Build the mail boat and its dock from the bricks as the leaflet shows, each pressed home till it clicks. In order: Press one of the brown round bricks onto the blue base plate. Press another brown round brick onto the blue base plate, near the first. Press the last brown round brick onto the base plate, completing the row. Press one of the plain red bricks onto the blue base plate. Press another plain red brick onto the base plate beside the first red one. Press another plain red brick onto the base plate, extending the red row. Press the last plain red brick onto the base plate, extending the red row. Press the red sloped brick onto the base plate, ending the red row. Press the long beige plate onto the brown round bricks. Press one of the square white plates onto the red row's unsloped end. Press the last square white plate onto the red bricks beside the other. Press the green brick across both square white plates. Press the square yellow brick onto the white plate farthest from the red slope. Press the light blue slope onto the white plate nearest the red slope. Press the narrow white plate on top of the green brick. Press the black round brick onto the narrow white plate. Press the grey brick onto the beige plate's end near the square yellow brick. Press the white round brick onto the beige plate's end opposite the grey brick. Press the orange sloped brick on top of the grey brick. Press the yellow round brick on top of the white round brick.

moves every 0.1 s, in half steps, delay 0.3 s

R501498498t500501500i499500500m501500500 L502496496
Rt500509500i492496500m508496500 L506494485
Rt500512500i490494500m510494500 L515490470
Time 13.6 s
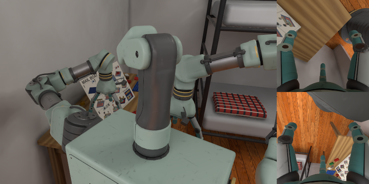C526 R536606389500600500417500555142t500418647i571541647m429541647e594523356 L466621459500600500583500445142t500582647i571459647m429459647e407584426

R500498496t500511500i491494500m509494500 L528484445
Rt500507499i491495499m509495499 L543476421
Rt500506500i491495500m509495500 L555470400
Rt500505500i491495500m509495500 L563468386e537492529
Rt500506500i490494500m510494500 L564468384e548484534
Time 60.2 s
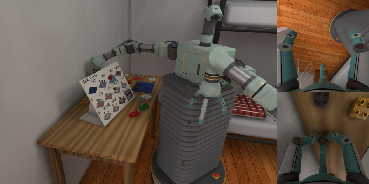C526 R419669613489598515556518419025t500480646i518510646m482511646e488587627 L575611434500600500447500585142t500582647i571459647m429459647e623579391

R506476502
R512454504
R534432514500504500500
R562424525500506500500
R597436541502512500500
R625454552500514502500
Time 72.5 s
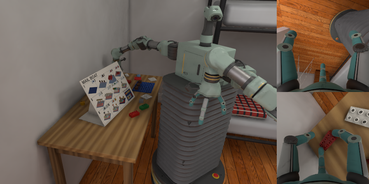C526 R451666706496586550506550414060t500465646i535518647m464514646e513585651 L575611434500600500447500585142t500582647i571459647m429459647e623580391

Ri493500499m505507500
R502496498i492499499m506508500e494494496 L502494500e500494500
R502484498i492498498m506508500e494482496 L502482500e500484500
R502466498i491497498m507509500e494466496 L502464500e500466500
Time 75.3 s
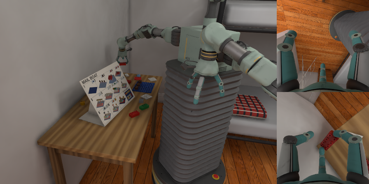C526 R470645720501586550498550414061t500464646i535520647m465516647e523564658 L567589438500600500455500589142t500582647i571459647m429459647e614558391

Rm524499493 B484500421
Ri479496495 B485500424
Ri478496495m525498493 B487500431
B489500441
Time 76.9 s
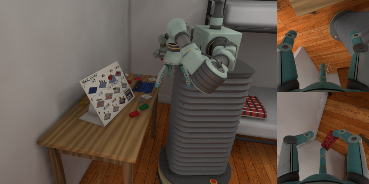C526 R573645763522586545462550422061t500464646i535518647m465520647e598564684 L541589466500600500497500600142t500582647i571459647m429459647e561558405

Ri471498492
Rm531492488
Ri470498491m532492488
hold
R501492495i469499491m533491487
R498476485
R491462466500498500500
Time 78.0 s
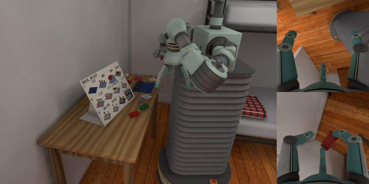C526 R572642760522587545462550422061t500464646i534518647m465520647e601563685 L541589466500600500497500600142t500582647i571459647m429459647e561558405

R441510334501492502500e521500496
R441516330499492503500m537491485
R443518329499492503500
R444518328498492501500i467498489m538491484
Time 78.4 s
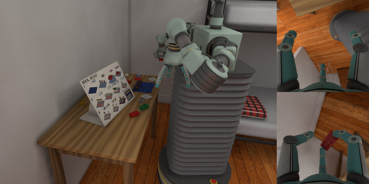C526 R565640740519586547465550421061t500464646i534519647m464519647e612562684 L541589466500600500497500600142t500582647i571459647m429459647e561558405

R443520326498492501500i466498489
R443520326498490501500m539491484
R443520326498490501500
R444520328498490501500
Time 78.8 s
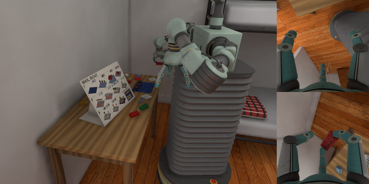C526 R555643714516586548468550420061t500464646i534519647m464519647e611562684 L541589466500600500497500600142t500582647i571459647m429459647e561558405

R444520328498492501500i465497488m540491483
R443520329500492500500e349514475
R443518329501492502500m541491483e338518461
R443518329501492502500i464497488e328518445
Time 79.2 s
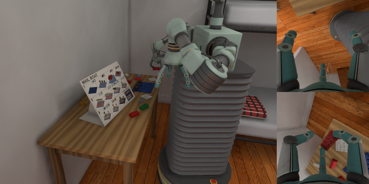C526 R545646687512586549472550418061t500464646i534519647m464519647e597562684 L541589466500600500497500600142t500582647i571459647m429459647e561558405

R444518331501492502500e325518429
R445518332500492500500i464497487m542491482
R445518337500492500500
R448518346500492500500i463497487
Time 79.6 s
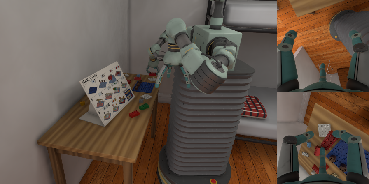C526 R536650660510586550475550417061t500464646i534519647m464519647e574565680 L541589466500600500497500600142t500582647i571459647m429459647e561558405

R455520361501494502500
R462522380499494503500
R469528404
R477532427498496501500i462496486m543492482
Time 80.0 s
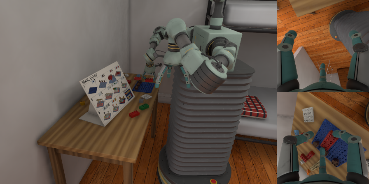C526 R527653635507586551479551416061t500464646i534519647m464519647e547568665 L541589466500600500497500600142t500582647i571459647m429459647e561558405

R485534453
R493532474
R497522488
Ri461496486
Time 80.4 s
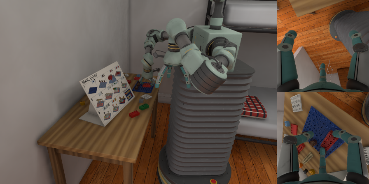C526 R522658619505586551481551416061t500464646i534519647m465520647e533572650 L541589466500600500497500600142t500582647i571459647m429459647e561558405

R502504499i461496485
hold
R501500502i461496485
hold
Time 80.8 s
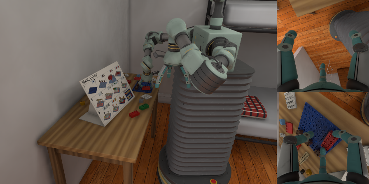C526 R521661617505586551481551416061t500464646i534519647m465520647e530575647 L541589466500600500497500600142t500582647i571459647m429459647e561558405

Ri461496485
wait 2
Ri461496485
hold
R504498502i460497485
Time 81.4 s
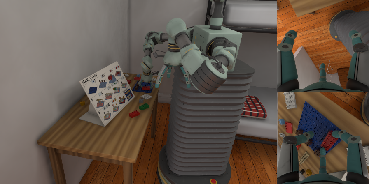C526 R521662617505586551481551416061t500464646i533518646m464521648e531575647 L541589466500600500497500600142t500582647i571459647m429459647e561558405

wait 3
R500480507
R493462516501502502500
R477448540499508503500
R461448566500516504500
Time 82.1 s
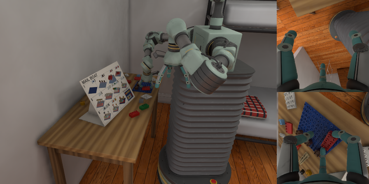C526 R521662617505586551481551416061t500464646i532518646m464521648e531575647 L541589466500600500497500600142t500582647i571459647m429459647e561558405

R443460598500526507500
R429474621500530507500
R421486635501534509500
R415492641501534509500
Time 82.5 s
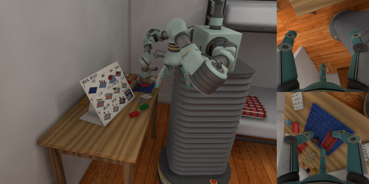C526 R517655624506586550477550417061t500464646i532518646m464521648e533570651 L541589466500600500497500600142t500582647i571459647m429459647e561558405

R415496641503536510500i461498485
R417496640503534510500
R421500632503532510500
R428504624503530510500
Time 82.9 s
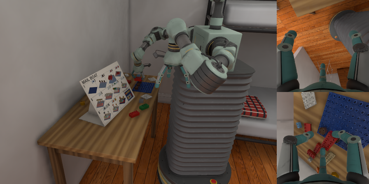C526 R505653644512587549460549423061t500464646i532518646m464521648e540568659 L541589466500600500497500600142t500582647i571459647m429459647e561558405

R438516606504526507500
R447528586504522507500
R464542557
R479550534502508503500
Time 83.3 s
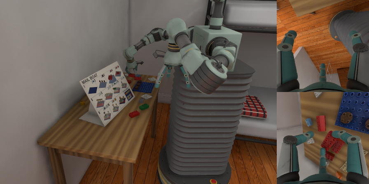C526 R492653665517586547444548432061t500464646i532518646m464521648e541570660 L541589466500600500497500600142t500582647i571459647m429459647e561558405

R492548514
R498538504m544491481
R502522499
Ri461499485
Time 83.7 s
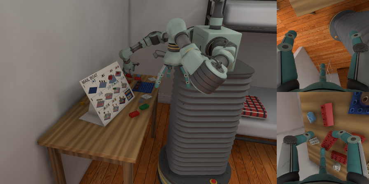C526 R486660674520586547438548438061t500464646i532518646m464521648e538576655 L541589466500600500497500600142t500582647i571459647m429459647e561558405

Rm544490481
R502498499
hold
hold
